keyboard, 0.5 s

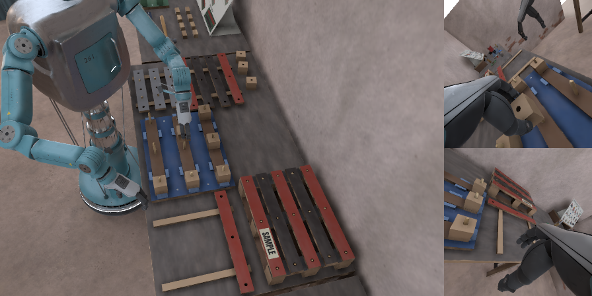R -258 1098 636, 0 100 0, 94 0 -35, 82, tips 15 -2 125, 21 95 126, 4 95 126. L -103 1097 961, 0 100 0, -23 0 97, 45, tips 15 -15 124, 21 -74 126, 4 -75 125. Base. Camera 1245, 4 78 63, 100 -5 0

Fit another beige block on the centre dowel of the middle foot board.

L> d1 f29 s1 q1 x15
